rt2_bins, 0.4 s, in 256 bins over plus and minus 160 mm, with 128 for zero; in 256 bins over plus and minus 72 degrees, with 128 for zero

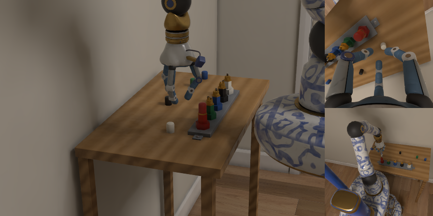R 435 50 106, 0 0 -100, 88 47 0, 31, tips 0 -24 147, 21 12 147, -20 12 146. Base. Camera -12 1306 625, 34 -86 -38, -93 -35 -3

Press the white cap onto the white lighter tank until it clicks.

0 143 133 89 128 128 129 197 128 128 128 128 128 128 128 128 128 128 128 128
